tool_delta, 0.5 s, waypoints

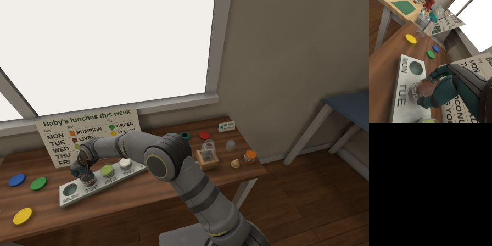R -407 624 344, 0 100 0, -98 0 17, 44, tips 13 10 105, 20 67 106, 5 67 106. Base. Camera 698, 0 69 73, 100 0 0

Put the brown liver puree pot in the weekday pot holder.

R500500512500500500485t503522496i499490499m500488498 B500500500
